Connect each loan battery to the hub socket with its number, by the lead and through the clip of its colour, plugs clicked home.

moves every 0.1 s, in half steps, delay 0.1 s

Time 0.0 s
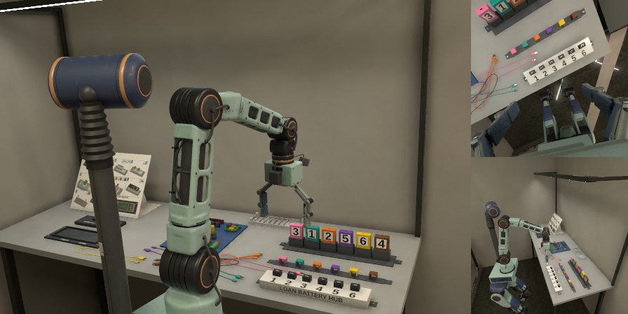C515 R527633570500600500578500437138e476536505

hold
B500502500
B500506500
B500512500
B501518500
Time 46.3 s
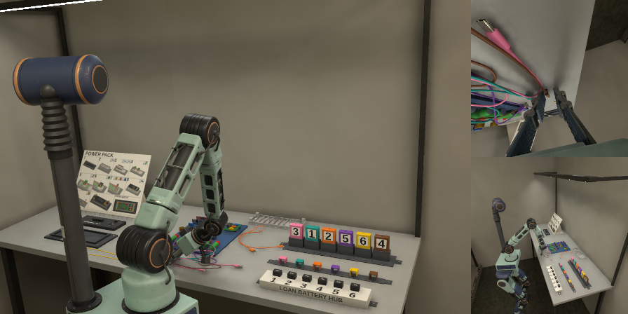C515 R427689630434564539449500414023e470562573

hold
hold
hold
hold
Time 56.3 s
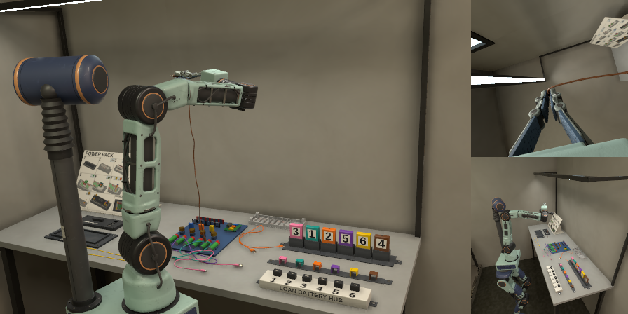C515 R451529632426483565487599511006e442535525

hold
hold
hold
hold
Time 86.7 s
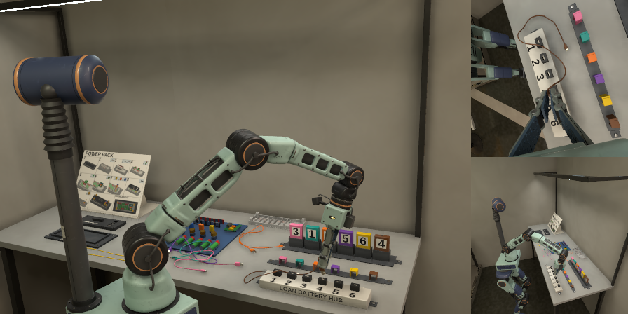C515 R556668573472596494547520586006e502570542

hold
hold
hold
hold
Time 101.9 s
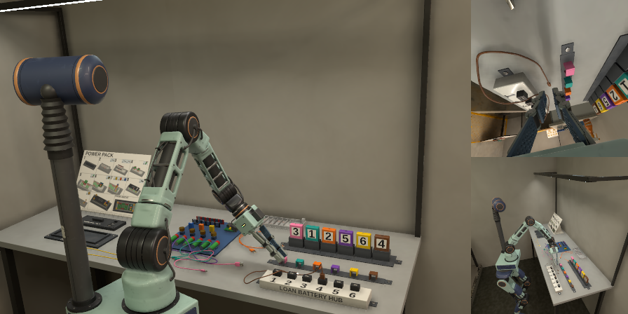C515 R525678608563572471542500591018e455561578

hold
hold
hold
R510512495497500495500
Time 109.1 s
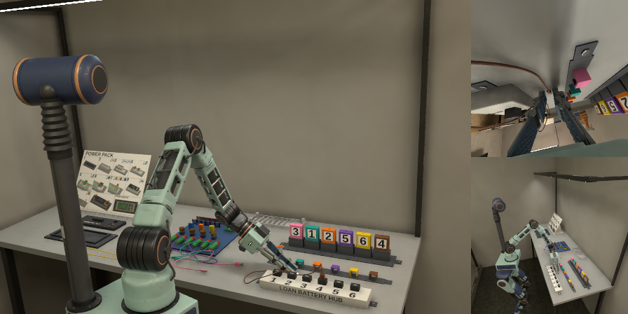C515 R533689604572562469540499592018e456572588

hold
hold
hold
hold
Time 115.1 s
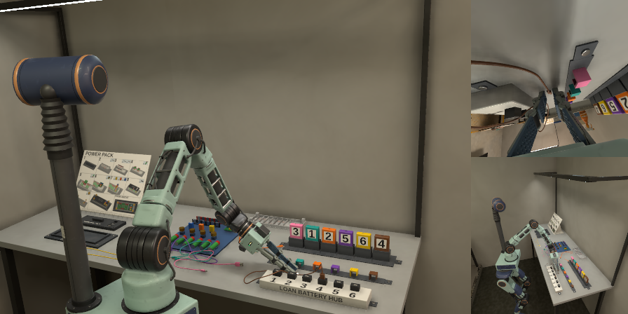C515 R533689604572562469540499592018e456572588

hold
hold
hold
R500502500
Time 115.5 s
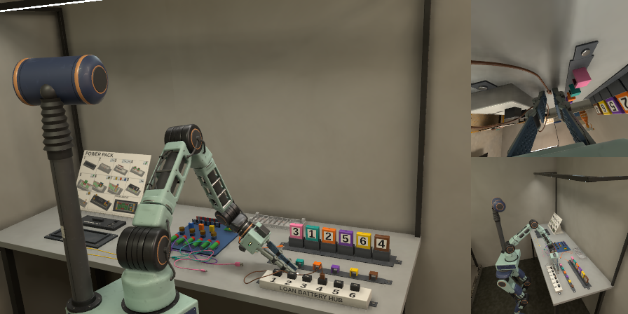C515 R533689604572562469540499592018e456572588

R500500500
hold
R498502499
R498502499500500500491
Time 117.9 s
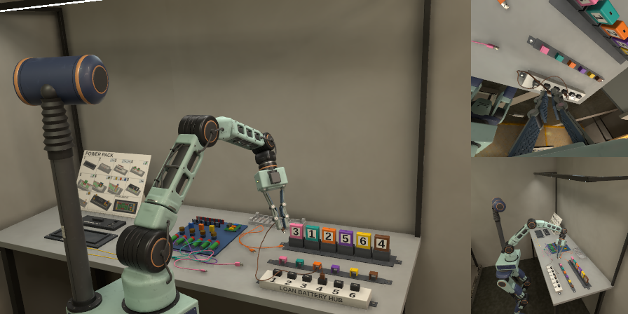C515 R527646611511589457598498519011e470562571

R484410510525574498500
R482412511524572497500
R482410511522574496500
R482408514520574496500
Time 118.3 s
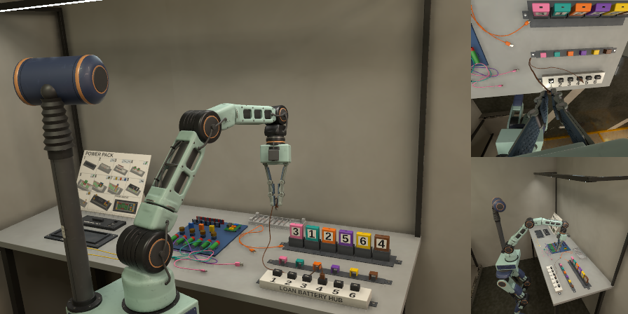C515 R523626613493596474593498464011e470556564

R482412514515574495500
R492434509509576492500
R504460501507578492500
R529504485505582497500
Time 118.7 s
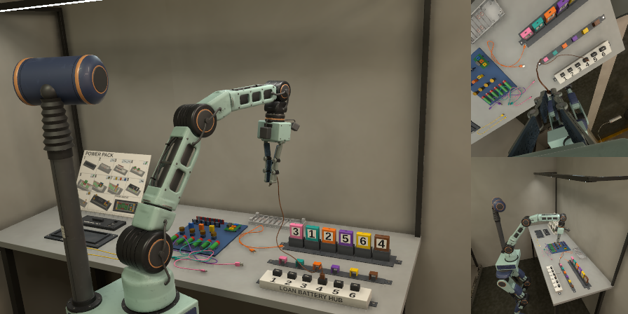C515 R520609615488599491558499418011e467552559

R549540471503582500500
R560560465502582504500
R560566465502578507500
R561566463502578507500
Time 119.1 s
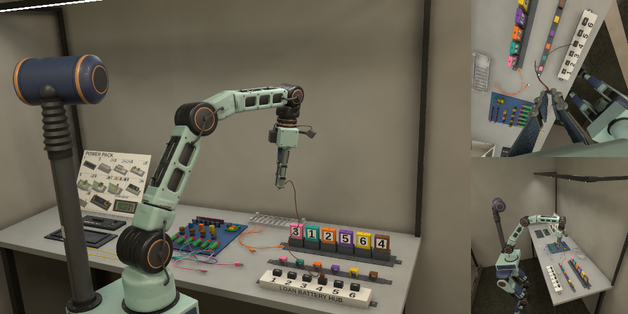C515 R531618609484599501499501400011e472552557

R564564463501576508500
R566564464505576510500
R567562469509572511500
R569556470514570512500
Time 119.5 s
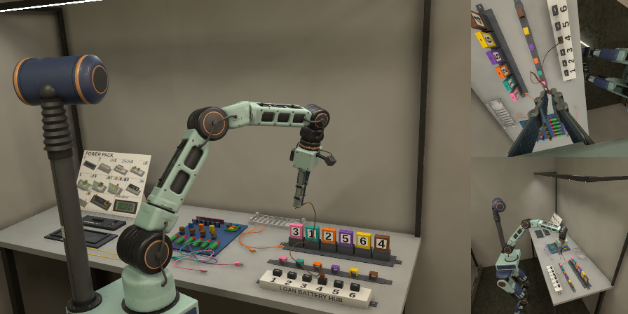C515 R545633602481597514444501417011e480557555

R572556470518572513500
R575554470522572511500
R573552471523572510500
R572554473525570508500
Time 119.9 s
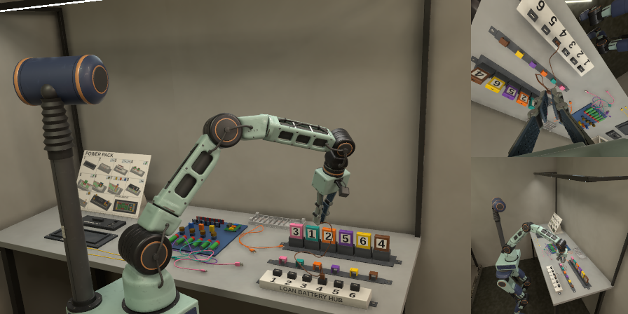C515 R561645595485591538409502458011e489561550

R572554470527570505500
R569554470531570501500
R566554470534572495500
R565554469532572491500e507496474
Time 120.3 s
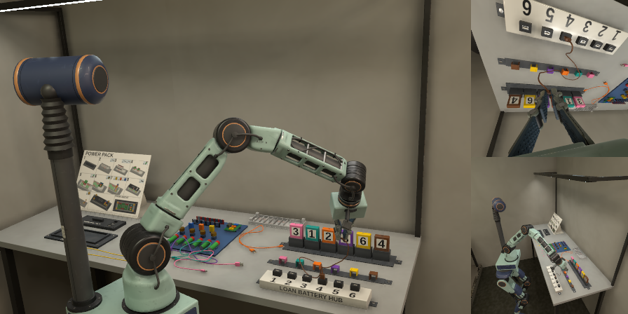C515 R577657589508580560401501512011e494561542

R564556463530570489500e513504476
R565560456525558490500e528518477
R562560453518542492500
R564558455508524494500
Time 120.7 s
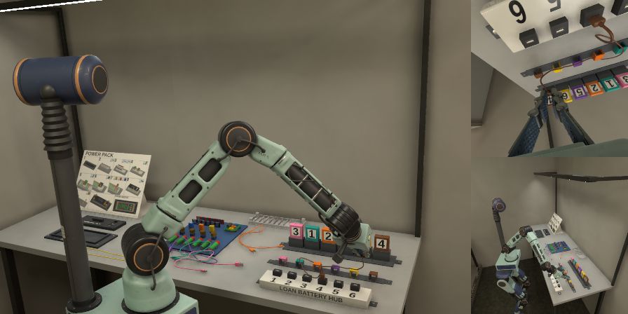C515 R591669580542565564417499556011e500565538

R563550462504510495500
R552538474
R534524485
R517508496
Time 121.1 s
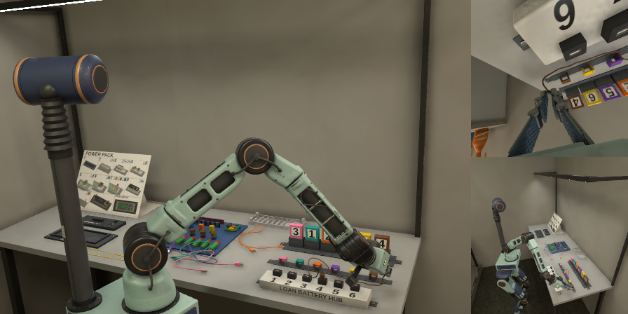C515 R604679572549561562422499562011e508576535

hold
R499500502
hold
hold
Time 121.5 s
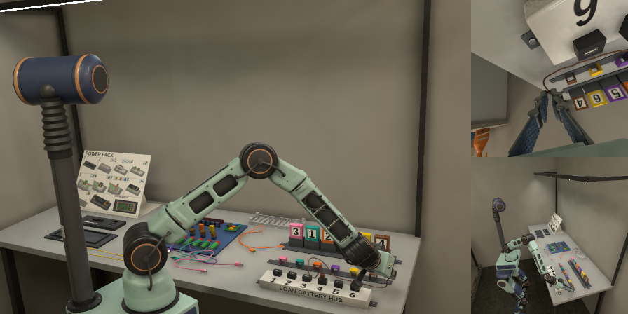C515 R605680572549561562422499562011e509576535

hold
hold
hold
hold
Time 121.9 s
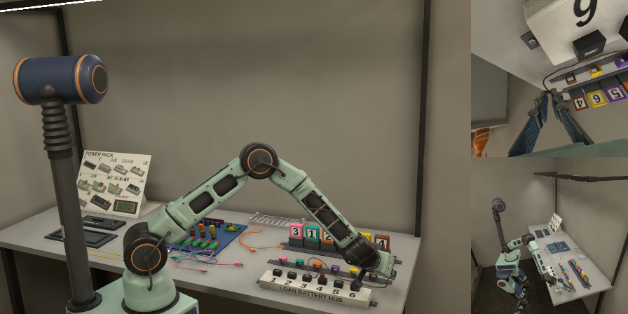C515 R605680572549561562422499562011e509576535

hold
hold
hold
hold
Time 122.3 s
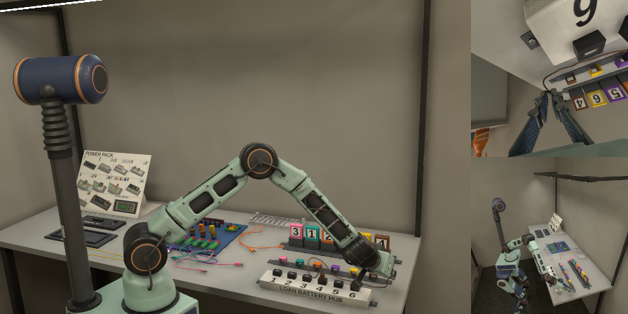C515 R605680572549561562422499562011e509576535

hold
hold
hold
hold
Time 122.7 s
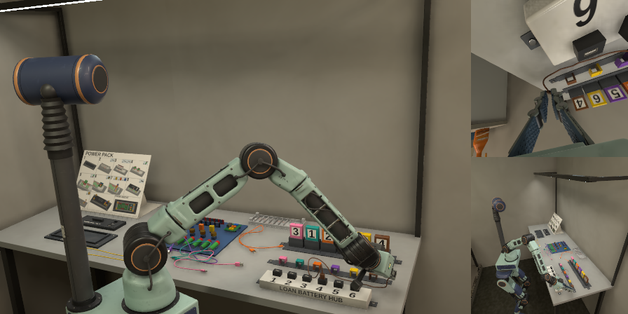C515 R605680572549561562422499562011e509576535

hold
hold
hold
hold
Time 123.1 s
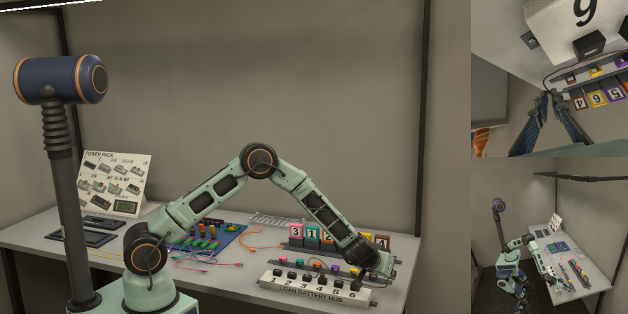C515 R605680572549561562422499562011e509576535

hold
hold
hold
hold
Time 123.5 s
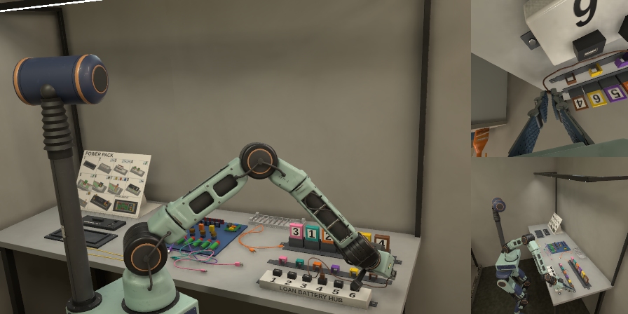C515 R605680572549561562422499562011e509576535

hold
hold
hold
hold
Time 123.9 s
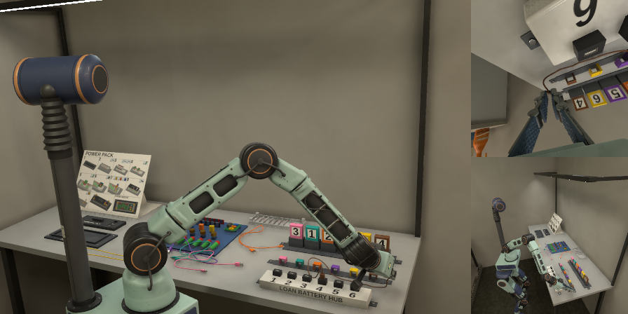C515 R605680572549561562422499562011e509576535

hold
hold
hold
hold
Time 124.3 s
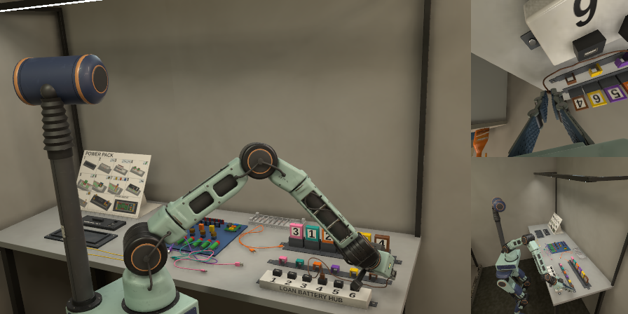C515 R605680572549561562422499562011e509576535

hold
hold
hold
hold
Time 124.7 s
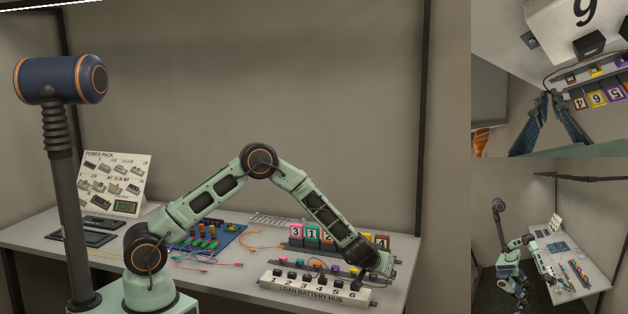C515 R605680572549561562422499562011e509576535

hold
hold
hold
hold
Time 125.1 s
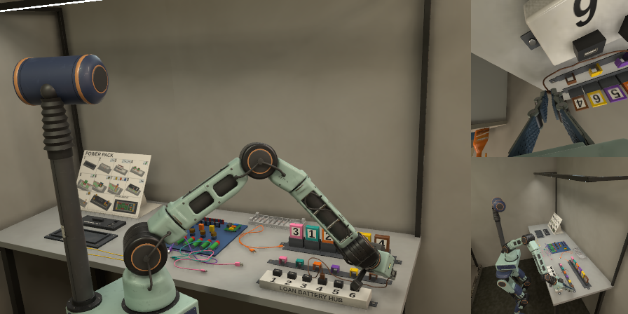C515 R605680572549561562422499562011e509576535

hold
hold
hold
hold
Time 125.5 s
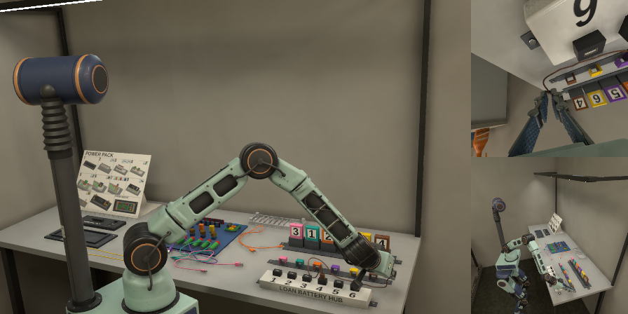C515 R605680572549561562422499562011e509576535

hold
hold
hold
hold
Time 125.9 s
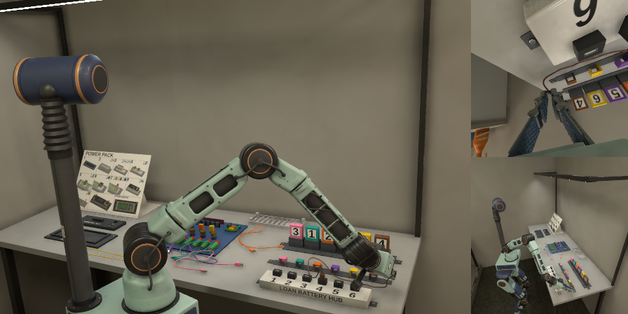C515 R605680572549561562422499562011e509576535

hold
hold
hold
hold
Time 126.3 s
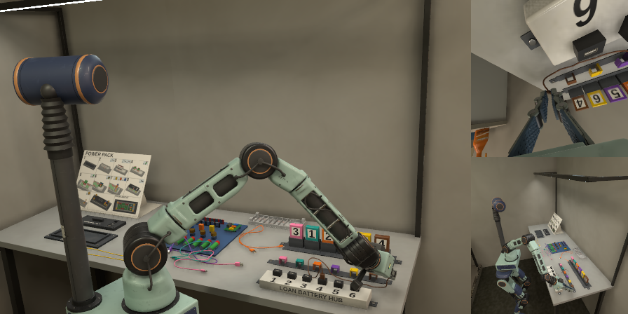C515 R605680572549561562422499562011e509576535

hold
hold
hold
hold
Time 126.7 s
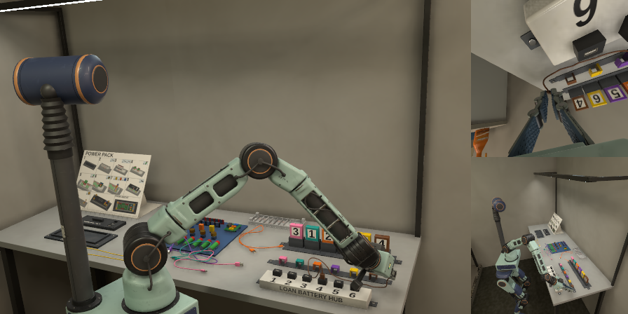C515 R605680572549561562422499562011e509576535

hold
hold
hold
hold
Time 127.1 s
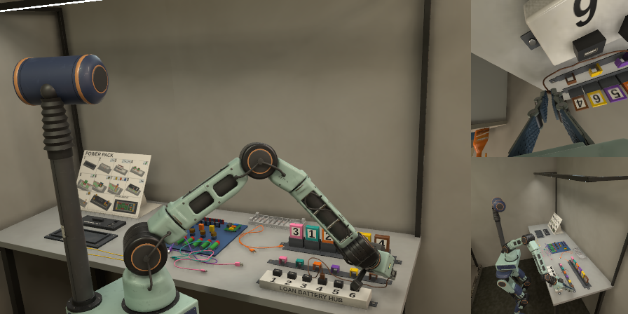C515 R605680572549561562422499562011e509576535

hold
hold
hold
hold
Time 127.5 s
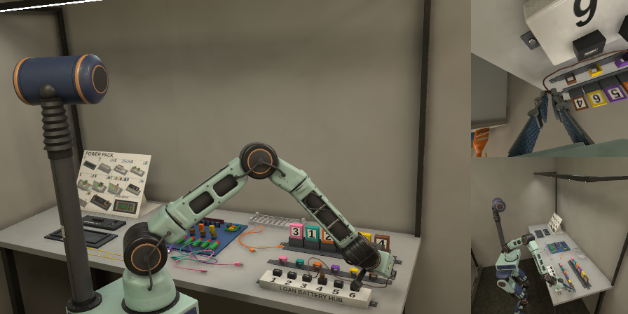C515 R605680572549561562422499562011e509576535

hold
hold
hold
hold
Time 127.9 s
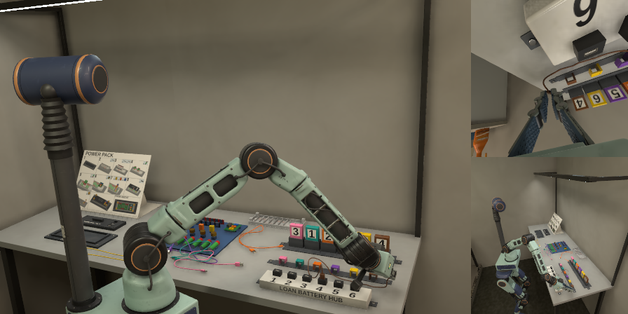C515 R605680572549561562422499562011e509576535

hold
hold
hold
hold
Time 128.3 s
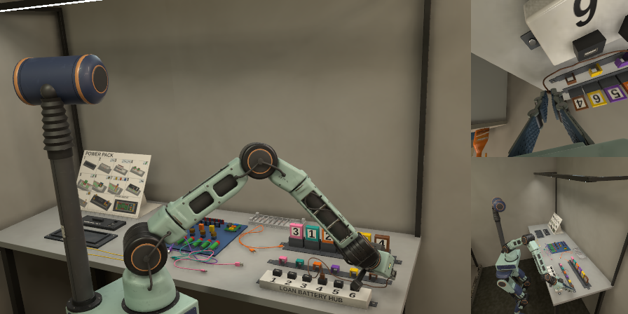C515 R605680572549561562422499562011e509576535

hold
hold
R504500511498494499500
R506502527498486499500
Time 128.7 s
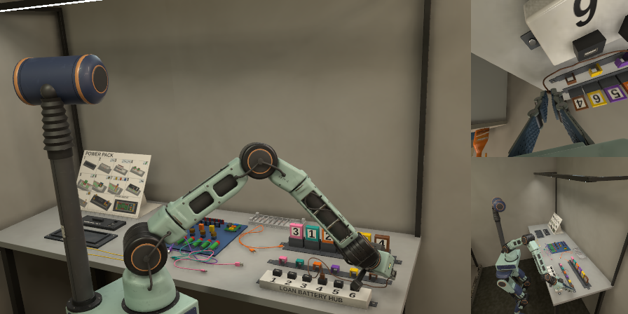C515 R605680572549561562421500562011e509577535

R509506545500476500500
R507506556500470500500
R503506548500474500500
R500506537500480500500
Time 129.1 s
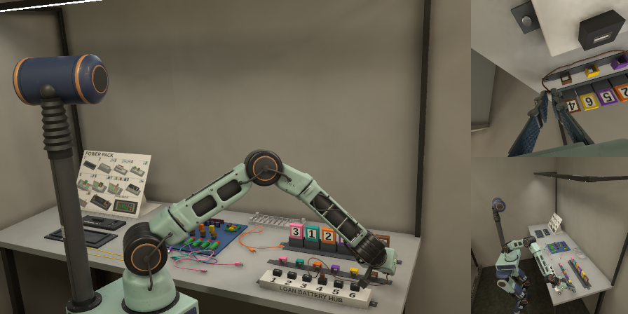C515 R606681583536562570411500546011e513584537

R502514534500484500500
R505526537500484500500
R507532538501482498500
R508528533501482498500
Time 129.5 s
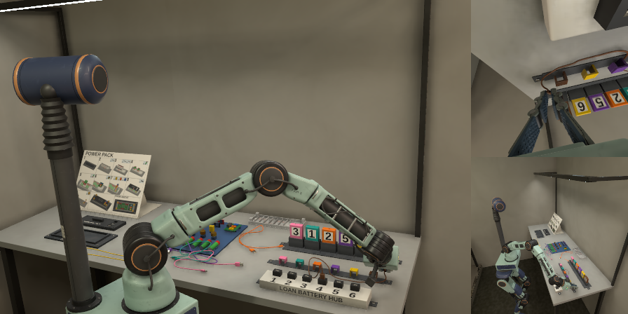C515 R607685590526562574406500534011e517594539

R505518534500478500500
R501508535500474500500
R494502537501472498500
R483500538503470500500
